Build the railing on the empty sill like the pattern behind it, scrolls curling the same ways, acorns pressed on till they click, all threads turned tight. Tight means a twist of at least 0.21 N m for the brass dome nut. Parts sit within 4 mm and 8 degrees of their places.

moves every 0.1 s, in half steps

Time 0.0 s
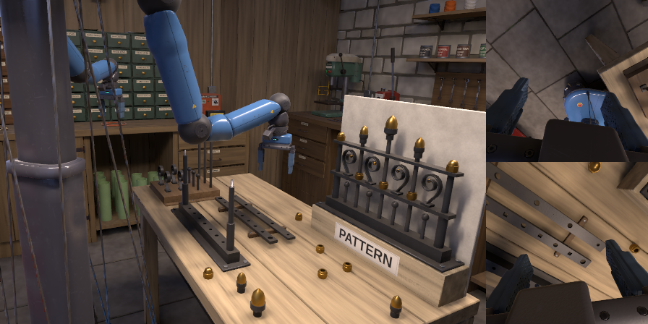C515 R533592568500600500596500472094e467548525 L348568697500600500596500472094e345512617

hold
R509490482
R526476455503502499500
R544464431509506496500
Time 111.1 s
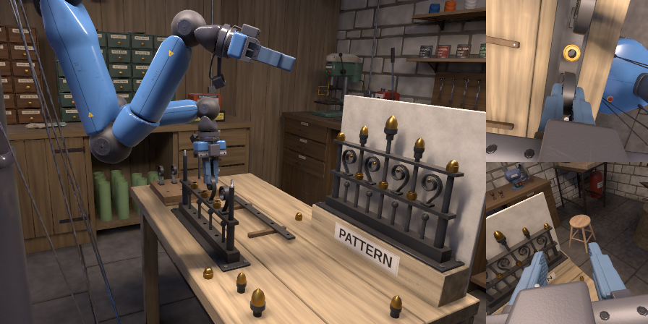C515 R528501455595529489488500401054e425549468 L479594536507599485411499454014e396540559

L499500502
L499502502
hold
hold
hold
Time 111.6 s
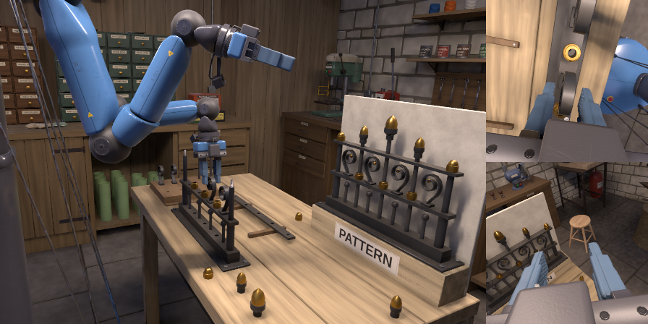C515 R528501455595529489488500401054e425549468 L479595536507599485411499454039e396540559

hold
hold
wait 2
L500490500
L499468502
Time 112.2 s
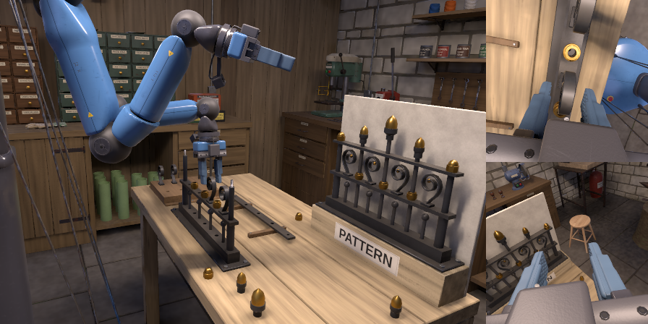C515 R528501455595529489488500401054e425549468 L479594536507599485411499454040e396540559

L497452510
L492454532
L484464559
L477468585
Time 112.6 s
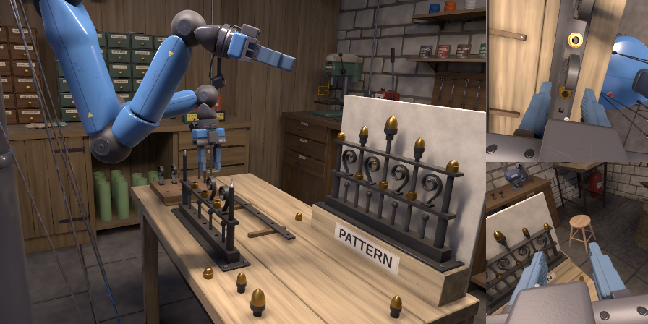C515 R528501455595529489488500401054e425549468 L477585543508599485411500454040e394541561

L474472604502500501500
L472478612
L473484613502500501500
L473490613
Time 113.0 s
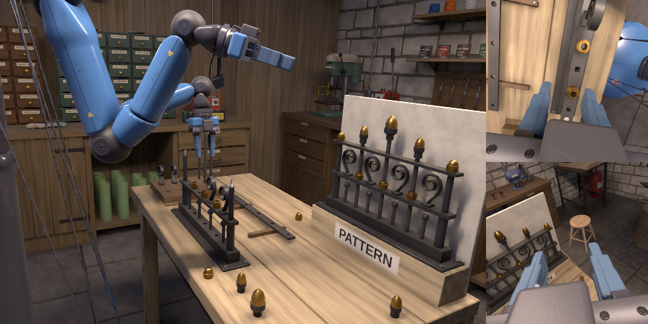C515 R528501455595529489488500401054e425549468 L471579567507599485411500454040e390544569

L473496613502500501500
L473506613
L470516611504498502500
L466522609
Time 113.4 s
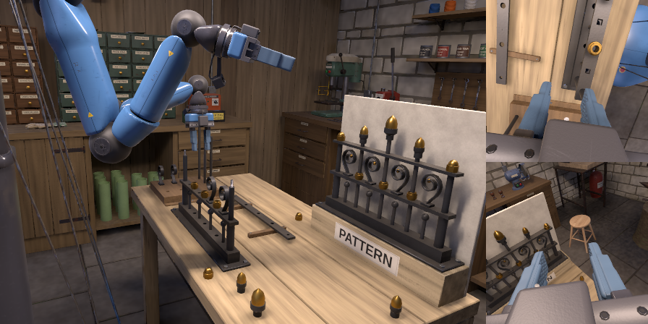C515 R528501455595529489488500401054e425549468 L464580591507599486411500453040e386544577

L459528605
L450530601
L444532595501500498500
L436532590
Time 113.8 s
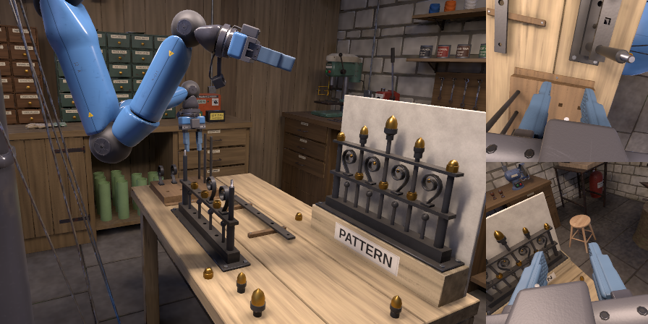C515 R528501455595529489488500401054e425549468 L453587614507599486412500453040e381545583

L429532586500500500500
L428530584
L424532582500500500500
L422532578
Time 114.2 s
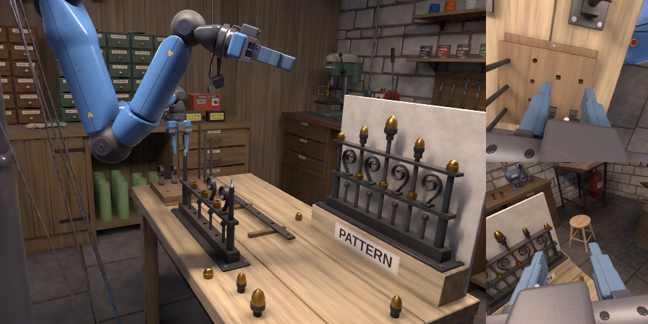C515 R528501455595529489488500401054e425549468 L437594632508599485412500453040e374547587

L422532578500500500500
L421532575
L426534569
L439534558
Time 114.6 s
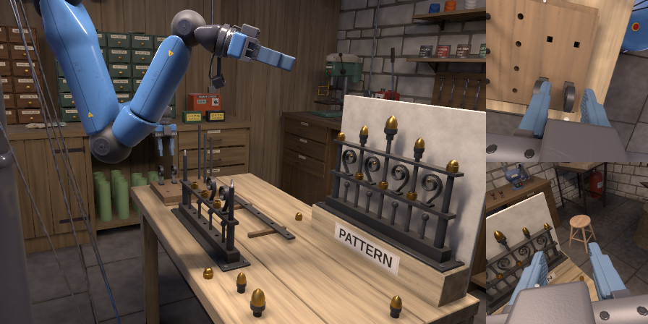C515 R528501455595529489488500401054e425549468 L419602648508599485412500453040e369547591

L458534541500500500500
L481536519
L494532506
L498516499
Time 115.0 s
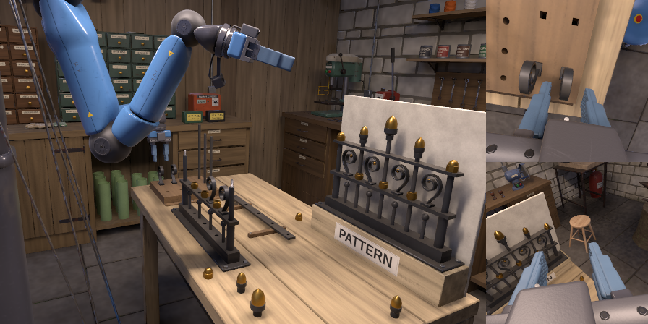C515 R527501455595529489488500401054e425549468 L414609653508598484411500454040e368546594

hold
L500498500
hold
L500508500
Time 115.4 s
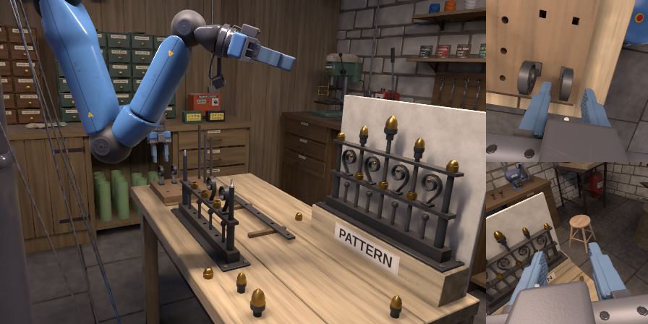C515 R528501455595529489488500401054e425549468 L413610653508599485411500453040e368546594

L500532500500502500500
L502546501
L502540501
L500528500502500501500
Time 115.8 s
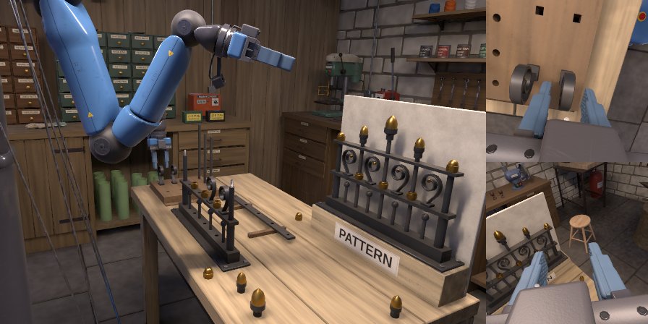C515 R528501455595529489488500401054e425549468 L414618654508598484411500454040e369546595

hold
L498502499
hold
L500500500
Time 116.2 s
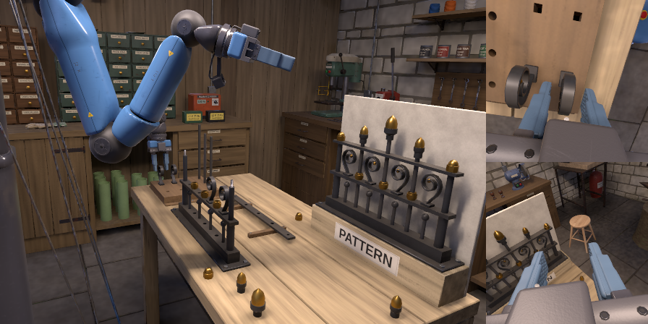C515 R528501455595529489488500401054e425549468 L413619654507599485411500454040e369546595

L500500500500500500460
hold
hold
hold
hold
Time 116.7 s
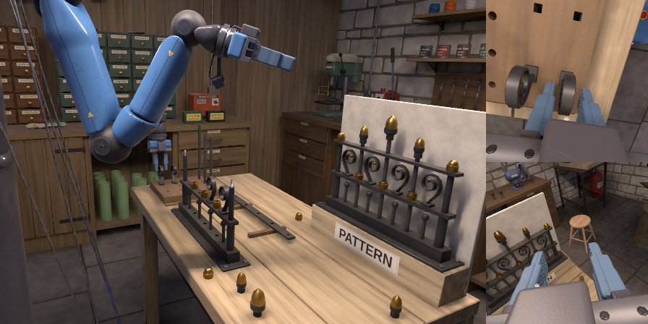C515 R528501455595529489488500401054e425549468 L414620654507599485411500454024e369546595

hold
hold
hold
L500490500
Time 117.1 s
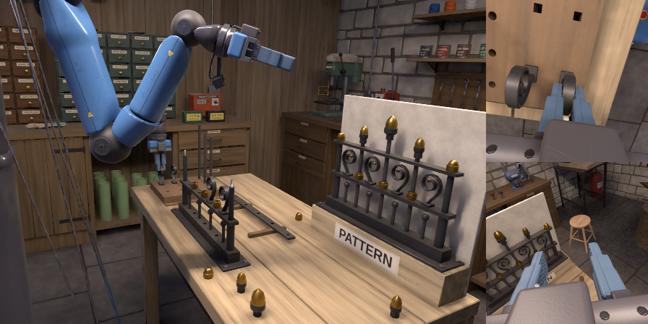C515 R528501455595529489488500401054e425549468 L413620654507599485411500454014e369546595

L500468500
L506450492
L518448475
L533452452498500499500
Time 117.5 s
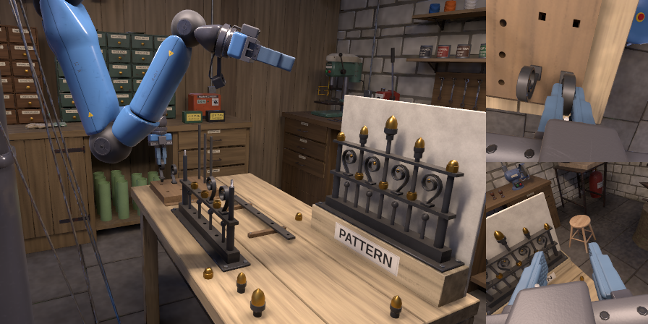C515 R528501456595529489488500401054e425549468 L415611651507599486411500454014e368546593

L550456429
L562458415496500500500
L566460411
L569460410496500500500
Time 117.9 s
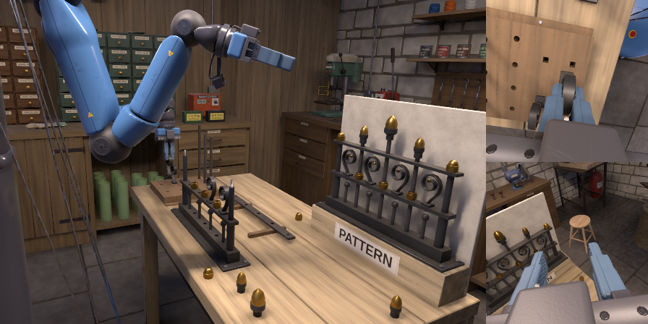C515 R528501455595529489488500401054e425549468 L428602634507598484411499454014e369548585

L569462410496500500500
L570460413495500497500
L571458415
L571458415
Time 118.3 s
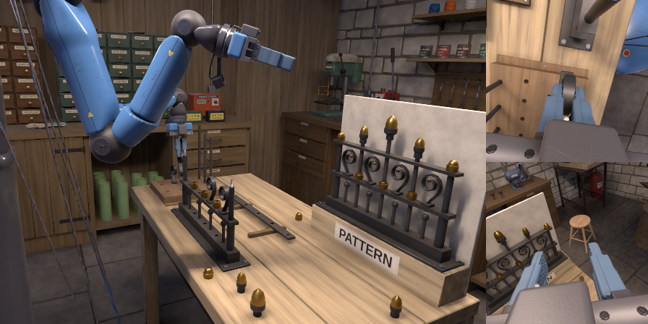C515 R528501455595529489488500401054e425549468 L444593615508598481411499454014e374548582

L571456415
L571456414
L564460410500500500500
L555466402502500501500
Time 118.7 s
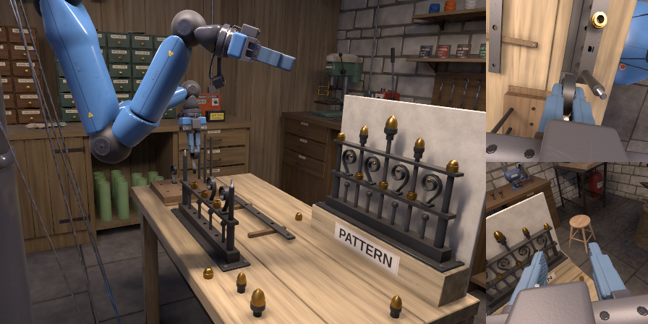C515 R528501455595529489488500401054e425549468 L459584596508598482411499454014e382546578

L541476395504500500500
L526486389
L514494385503500499500
L507506395
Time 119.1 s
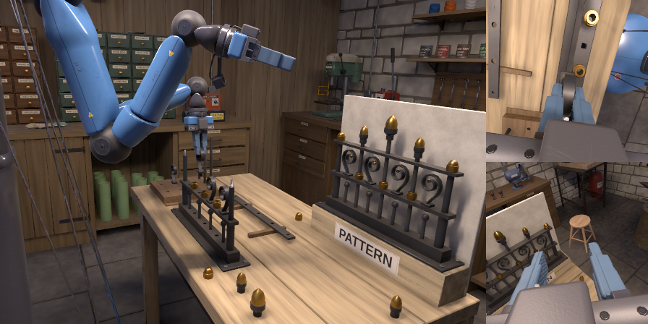C515 R528501455595529489488500401054e425549468 L466581575508598484411500454014e386545571

L502520417
L499530443
L501536473500500500500
L501534494
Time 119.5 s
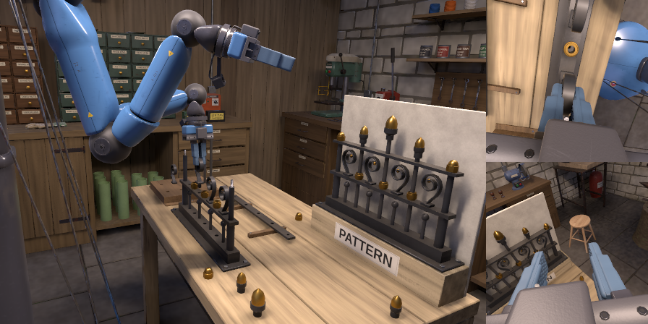C515 R528501455595529489488500401054e425549468 L467587559507599486411500454014e384546567

L500518500
hold
hold
hold
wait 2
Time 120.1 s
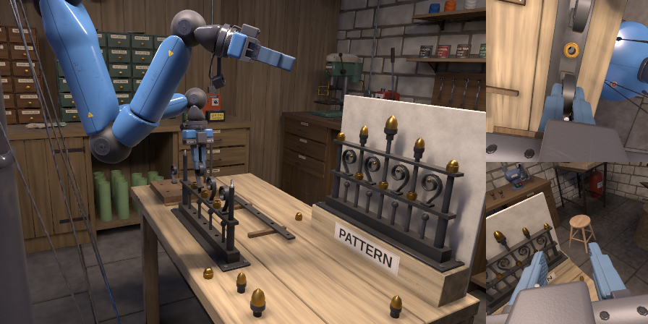C515 R528501455595529489488500401054e425549468 L467589559508599486411500454014e384546567

L499500502
L499504502
L499508502
L498510499
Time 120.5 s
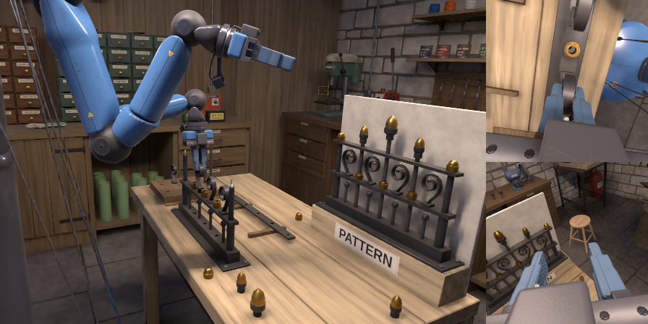C515 R528501455595529489488500401054e425549468 L467591559508599485411500454014e384546567

L498510499
L500510500
L500510500
L500510500
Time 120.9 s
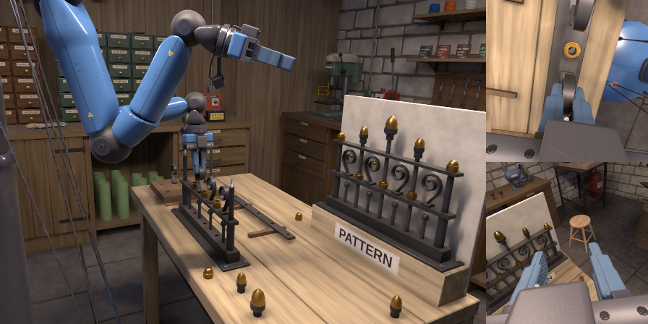C515 R528501455595529489488500401054e425549468 L467593559508599485411500454014e383546567

L500510500
L499506502
L497502501
hold
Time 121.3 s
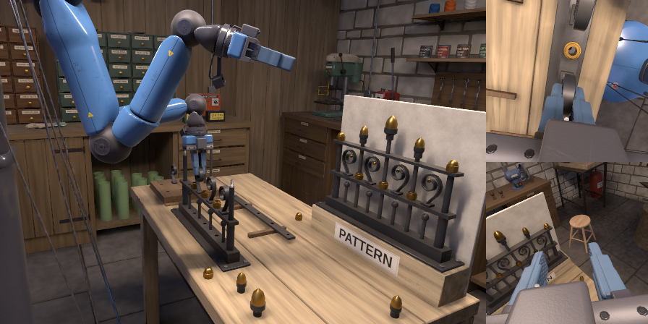C515 R528501455595529489488500401054e425549468 L467594559508599485411500454014e383546567

hold
hold
L500502500500500500526
hold
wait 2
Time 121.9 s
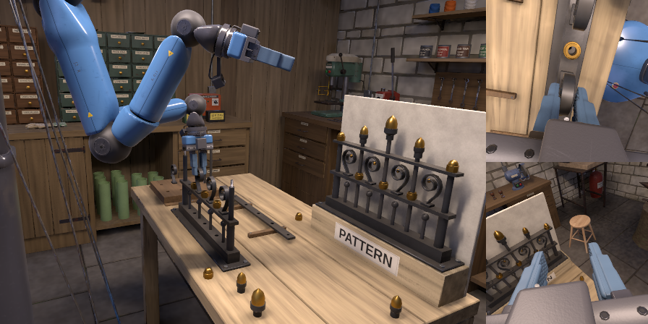C515 R527501455595529489488500401054e425549468 L467595559508599485411500454028e383546567

L500500500
hold
hold
hold
L500486500
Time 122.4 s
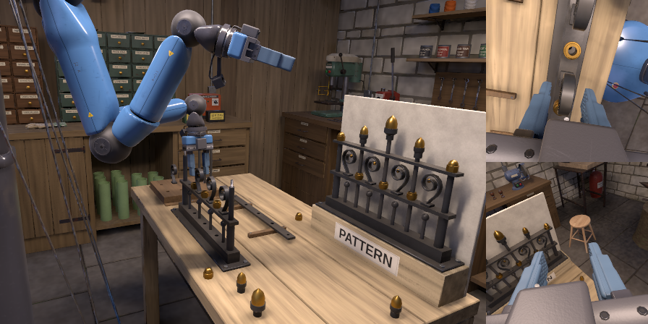C515 R528501455595529489488500401054e425549468 L467595559508599485411500454040e383546567

L499462502
L499448515
L498450538
L496456566
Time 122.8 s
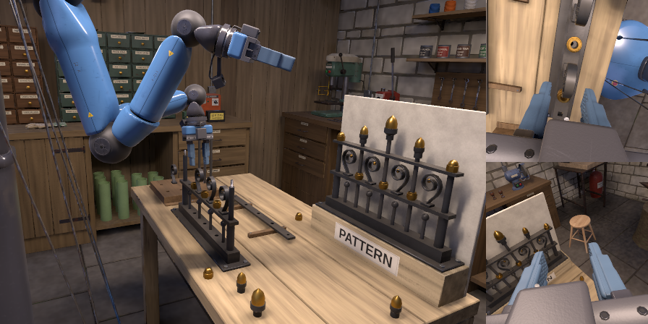C515 R528501455595529489488500401054e425549468 L466585563508599486411501454040e384546568

L493462594501500498500
L491470609
L489482614504500497500
L486496615
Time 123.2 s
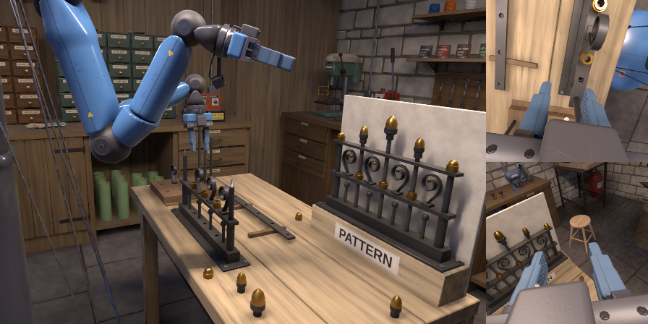C515 R528501455595529489488500401054e425549468 L464579585510599486411503454040e385545575

L481512612502500496500
L474524608
L468534606
L461538602
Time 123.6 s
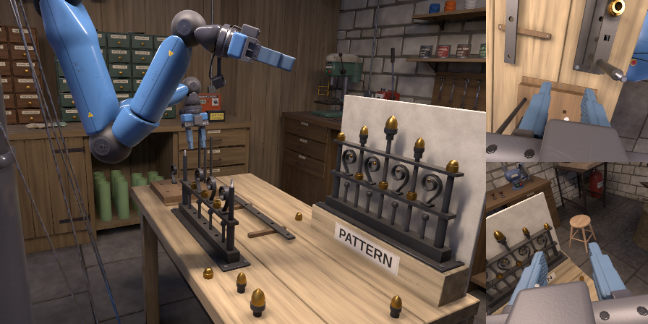C515 R528501455595529489488500401054e425549468 L458583609511598487411504454040e383545582

L455536601502500501500
L450536598501500503500
L446536596
L444534592499500502500
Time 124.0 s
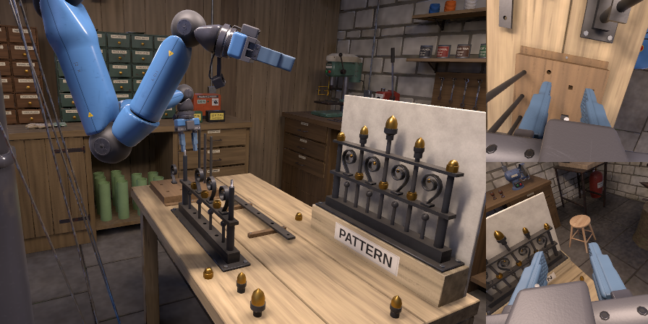C515 R528501455595529489488500401054e425549468 L447592631510599486411503454040e380545589

L441534593498500504500
L439534592
L440536590501500503500
L446538580
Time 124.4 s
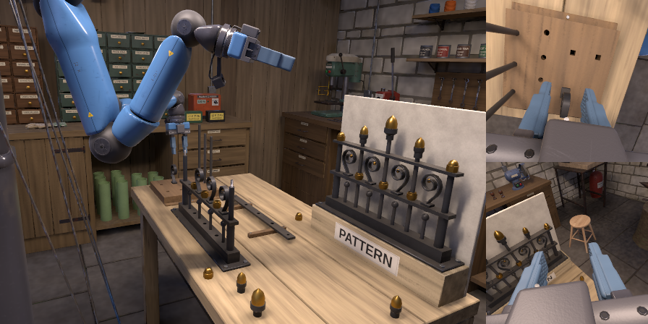C515 R528501455595529489488500401054e425549468 L434599651509598485411501454040e378542598

L457538563
L471538541
L488536518
L498528504
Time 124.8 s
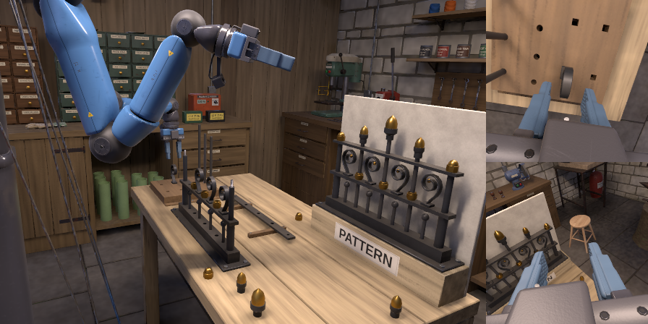C515 R527501455595529489488500401054e425549468 L427608660508598485411500454040e377540604

R501500498 L500512500
hold
hold
L500498500499498502500
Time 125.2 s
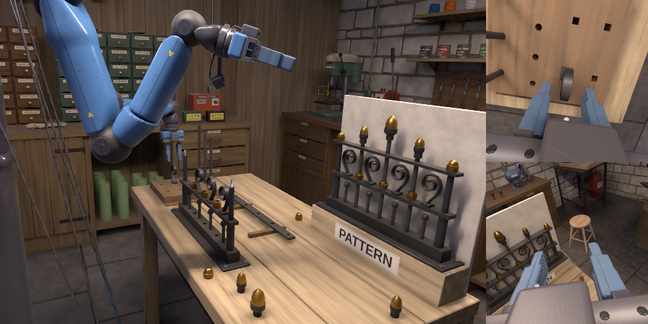C515 R528501455595529489488500401054e425549468 L427610660508599485411501454040e377540604

hold
L500500500500500500500
L500514500
L499536497
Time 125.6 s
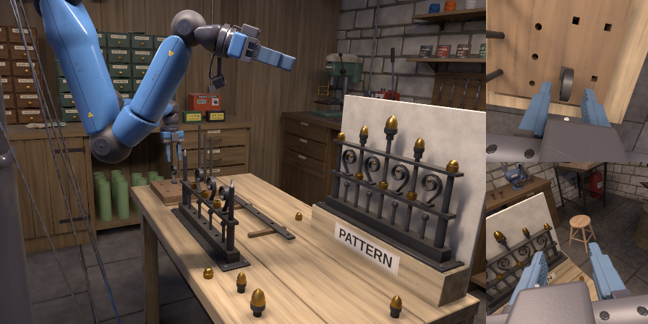C515 R528501455595529489488500401054e425549468 L427611661508599485411500454040e378539604

L499546497
L500540500
L500526500
hold
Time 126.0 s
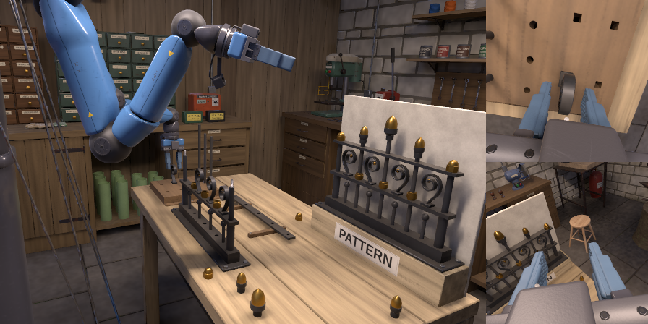C515 R528501455595529489488500401054e425549468 L427619660508599485411500454040e379538606

hold
hold
hold
L499500502500500500460
hold
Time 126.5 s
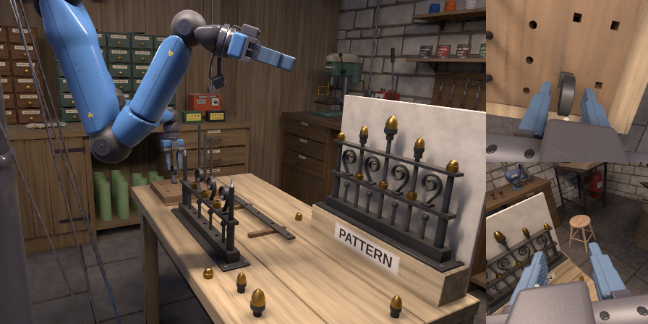C515 R528501455595529489488500401054e425549468 L427620660508599485411500454040e379538606

hold
hold
hold
hold
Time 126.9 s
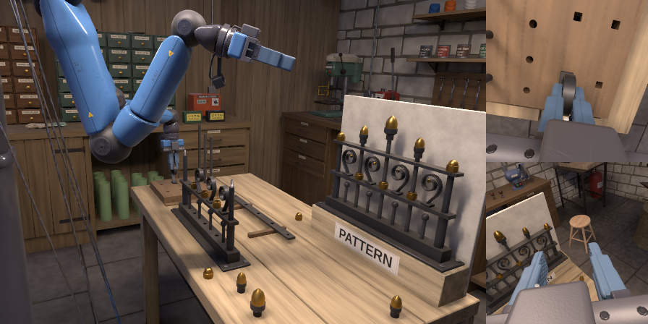C515 R528501455595529489488500401054e425549468 L427620660508599485411500454014e379538606

L501484498
L501460498
L508444489
L522438471
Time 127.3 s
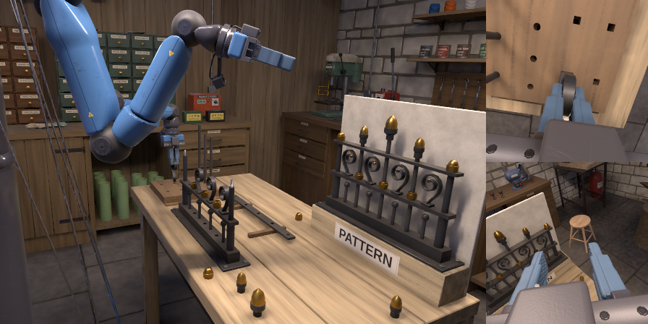C515 R528501455595529489488500401054e425549468 L428612660508599485411500454014e378540604

L540436451
L555434432498502499500
L565436421
L568440416497502501500
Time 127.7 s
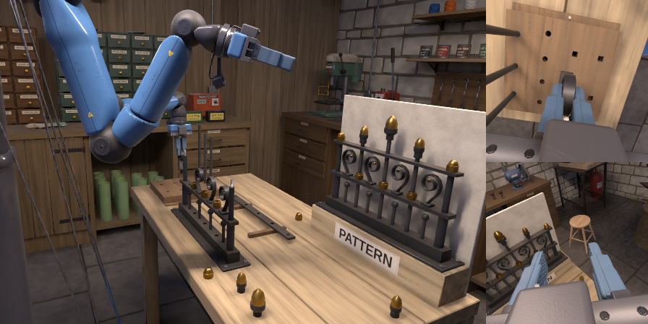C515 R528501455595529489488500401054e425549468 L439598646508599485411500454014e380542597

L567446413
L568452412
L567460409498502499500
L567468404
